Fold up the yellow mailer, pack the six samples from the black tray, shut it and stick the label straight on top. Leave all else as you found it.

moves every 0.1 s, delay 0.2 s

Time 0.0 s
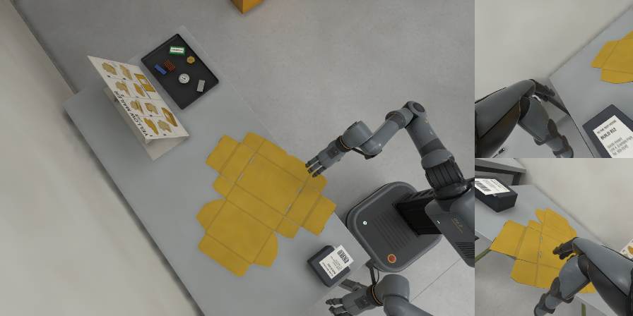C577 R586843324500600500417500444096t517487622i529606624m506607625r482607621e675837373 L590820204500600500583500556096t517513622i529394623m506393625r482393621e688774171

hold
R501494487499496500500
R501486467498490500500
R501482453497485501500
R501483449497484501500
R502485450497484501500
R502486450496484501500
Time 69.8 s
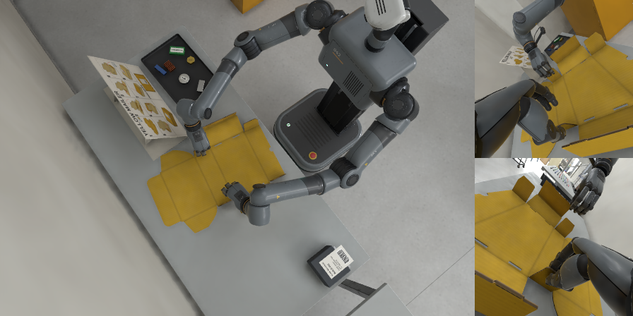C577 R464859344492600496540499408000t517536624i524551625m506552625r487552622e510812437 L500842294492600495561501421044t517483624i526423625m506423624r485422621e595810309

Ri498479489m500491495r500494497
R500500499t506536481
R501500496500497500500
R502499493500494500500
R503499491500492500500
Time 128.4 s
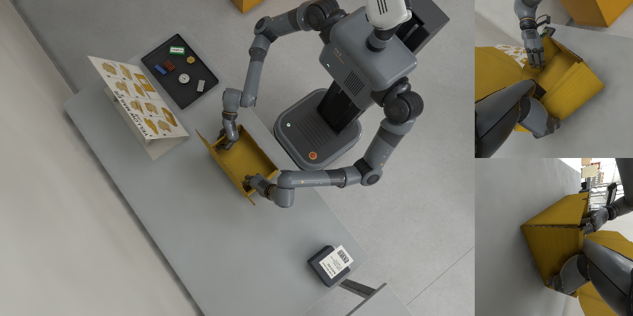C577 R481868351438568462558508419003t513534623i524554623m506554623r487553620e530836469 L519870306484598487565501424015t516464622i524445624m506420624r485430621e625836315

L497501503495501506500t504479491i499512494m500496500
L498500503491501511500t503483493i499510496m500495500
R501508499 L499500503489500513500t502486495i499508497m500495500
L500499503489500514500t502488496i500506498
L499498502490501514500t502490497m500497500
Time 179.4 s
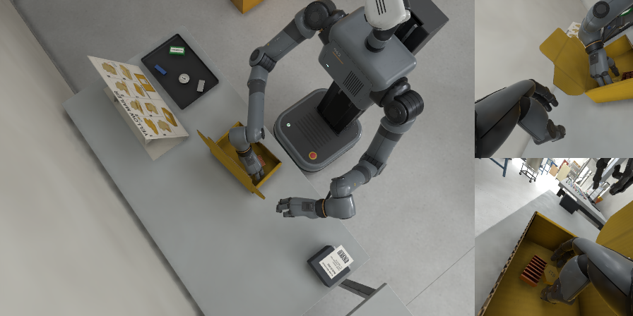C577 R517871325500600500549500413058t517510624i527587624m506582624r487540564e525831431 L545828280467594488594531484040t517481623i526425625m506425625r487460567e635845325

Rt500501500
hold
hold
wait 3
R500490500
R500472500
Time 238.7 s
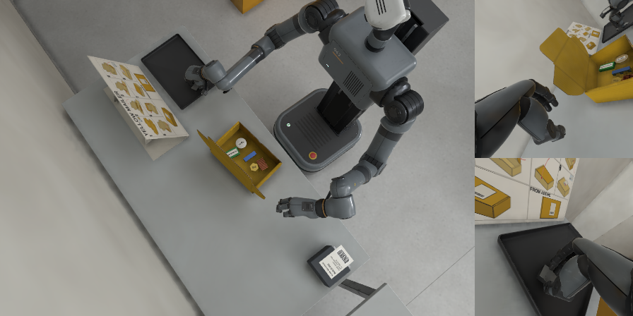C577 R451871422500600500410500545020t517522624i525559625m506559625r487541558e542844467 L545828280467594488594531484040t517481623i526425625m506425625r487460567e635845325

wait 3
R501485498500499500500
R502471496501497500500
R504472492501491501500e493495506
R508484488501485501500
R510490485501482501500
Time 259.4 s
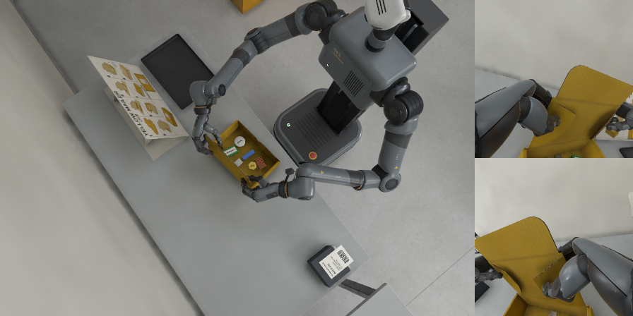C577 R477827336560550438428499431031t517520624i525568624m506568624r487540567e520829452 L507828307438550561571501571001t516460622i524443623m506444623r486457556e641832308

Rt500504500
R497497503r500501502
R490492511
R484488517500501500500r500500499
R482487519
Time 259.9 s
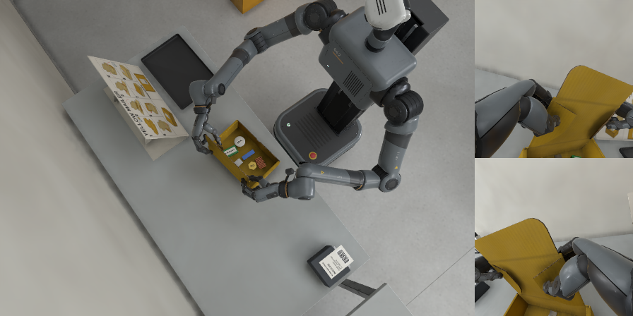C577 R475826338560550438428500430029t517523624i525568624m506568624r487541569e519828453 L507828307438549561571501571001t516460622i524443623m506444623r486457556e641832308

R482488518r500499498
R482488518
R489482514503501504500t500500499r500500499
R497473509507501510500t499500500
R502467505509500514500t500501500
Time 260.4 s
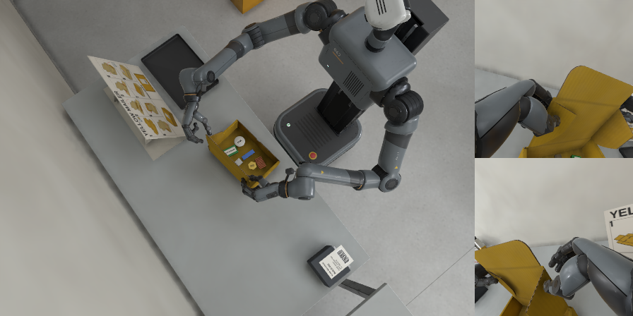C577 R467818347558553438427499432027t517525623i525568624m506568624r487540567e516824456 L507828307438550561571501570001t516461622i524443623m506444623r486457556e641832308

R503466504509500515500
R504466503509501516500t500501500
R506466502510501516500
R508468498510501516500
R511473492509500516500
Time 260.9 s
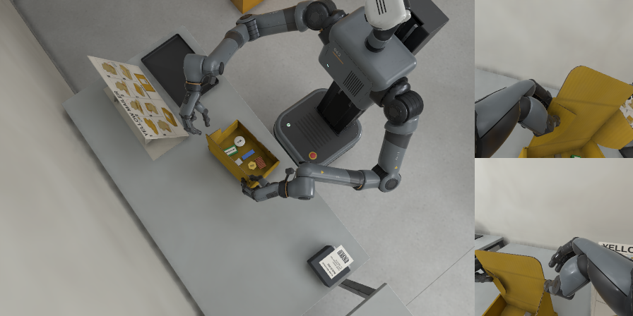C577 R468801350539576448427490432026t517526623i525568624m506568624r487540567e509813458 L507828307439550561571501570001t516461622i524443623m506444623r486457556e641832308

R515478486509500514500
R518483482508500513500
R523488475507500512500
R527492469507500511500
R530493464507501512500
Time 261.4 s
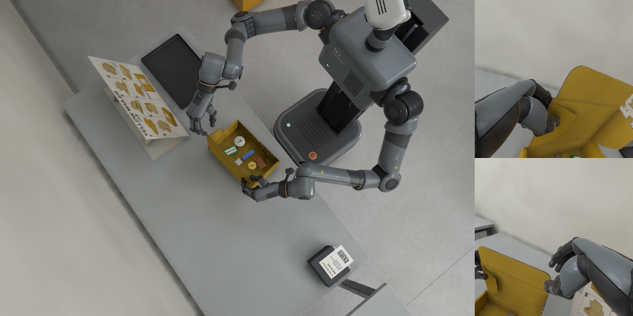C577 R476790342516591461431483430026t517526623i525568624m506568624r487540567e505803451 L507828307439550561571501570001t516461622i524443623m506444623r486457556e641832308

R533494462507501513500
R534495460508500513500
R533495460508500512500
R534495460507501512500
R533495461507501512500
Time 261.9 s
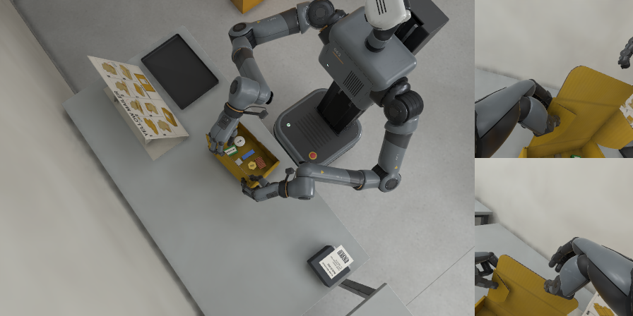C577 R493787322494597475435477428026t517526623i525568624m506568624r487540567e505794430 L507828307439550561571501570001t516461622i524443623m506444623r486457556e641832308

R523496473505500509500
R510498489
hold
hold
hold
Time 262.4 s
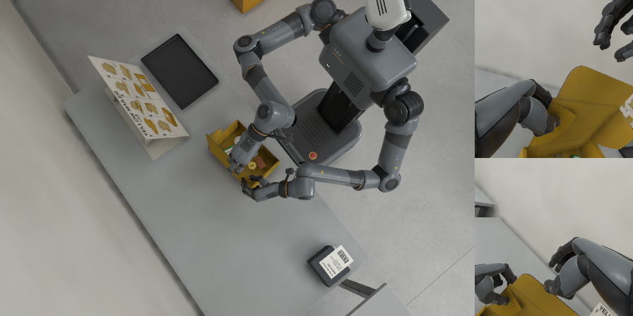C577 R502785311481597483437475427026t517526623i525568624m506568624r487540567e508788417 L507828307439550561571501570001t516461622i524443623m506444623r486457556e641832308

hold
hold
R499501500
hold
hold
hold
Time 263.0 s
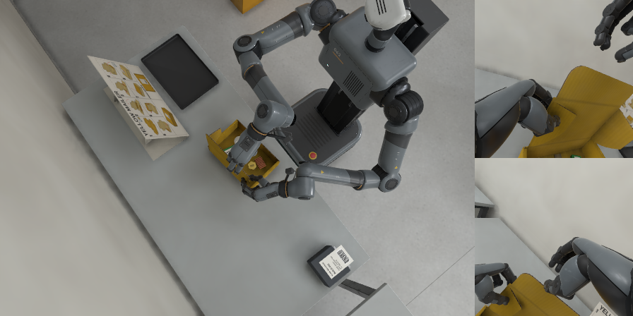C577 R502786311482597482437475427026t517526623i525568624m506568624r487540567e508788417 L507828307439550561571501570001t516461622i524443623m506444623r486457556e641832308

R501513503499500501500
R501526505498500502500 Lt500485494m500511495
R500529504e498515511
R500526501500500501500e499510508
R500524499
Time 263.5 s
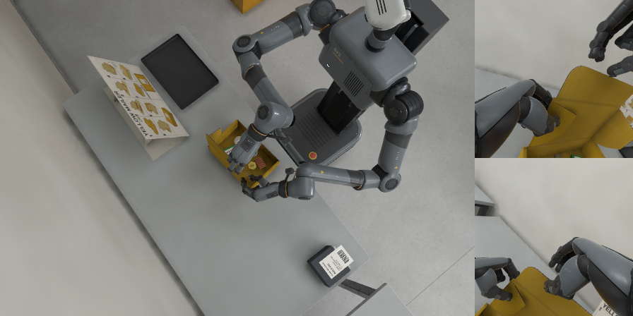C577 R502794312480596480437472427026t517526623i525568624m506568624r487540567e508793421 L507828307439550561571501570001t516461622i524444623m506444623r486457556e641832308

R500522500
R500514500
hold
hold
hold
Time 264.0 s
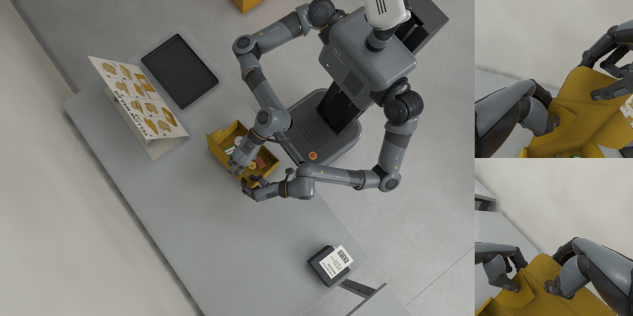C577 R502803312479596481438472427026t517526623i525568624m506568624r487540567e508797423 L507828307439550561571501570001t516461622i524444623m506444623r486457556e641832308

Rt500505500i500496500m500496500
hold
Ri500496500m500495500
Rt500504500i500496500m500495500
Rt500504500i500496500m500495500
Rt500504500i500496500m500495500
Rt500504500i500496500m500495500
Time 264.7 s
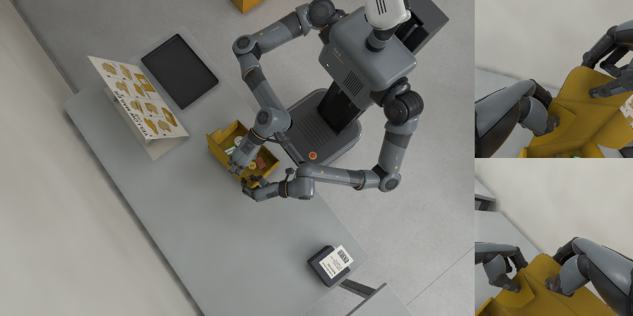C577 R502803312479596481438472427014t517532624i525562624m506561624r487540567e508797423 L507828307439550561571501570001t516461622i524444623m506444623r486457556e641832308

Rt500504500i500496500m500495500
Rt500504500i500496500m500495500
Rt500504500i500495500m500500499
Rt500504500i500495500m500501500
Rt500504499i500498499m500497499 Li500509497
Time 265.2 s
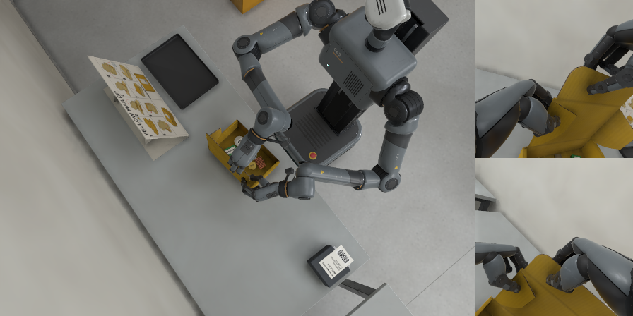C577 R502803312479596481438472427002t517537624i524557625m506555625r487540567e508797423 L507828307439550561571501570001t516461622i524444623m506444623r486457556e641832308

Rt501512495i500494497m500492497r500500497
Rt502520491i499490495m500489495
Rt503521490i499489495m500489494r500500497
Rt503521491r500500497
Ri499489496m500489495r500500497
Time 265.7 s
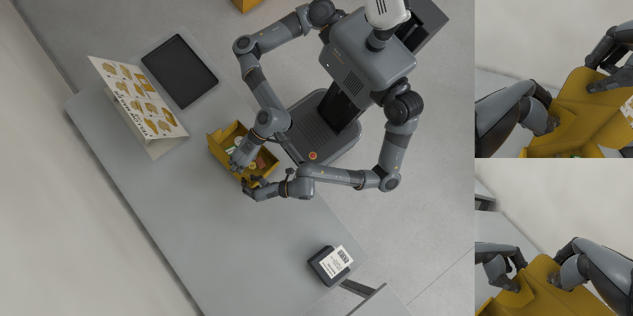C577 R502803312479596481438472427000t517540623i524555624m506554624r487540564e508797423 L507828307439550561571501570001t516461622i524444624m506444623r486457556e641832308

Rr500500497
Rr500500497
hold
Ri499489495r500501498
hold
R501501502497500503500
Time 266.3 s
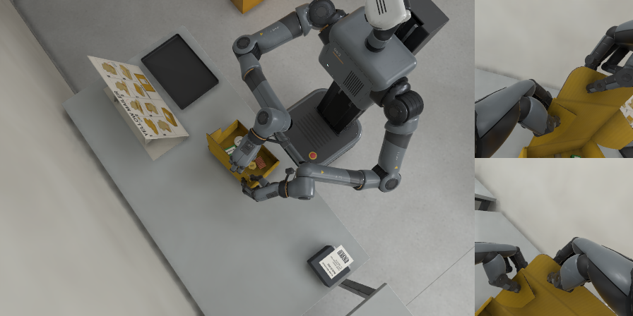C577 R502803312479596481438472427000t517540623i524555624m506553624r487541559e508797423 L507828307439550561571501570001t516461622i524444624m506444623r486457556e641832308

R504502505492500508500r500501498
R506503507489500512500
R506504507488500513500
R506505506488499513500
R506506506488499512500e500513517
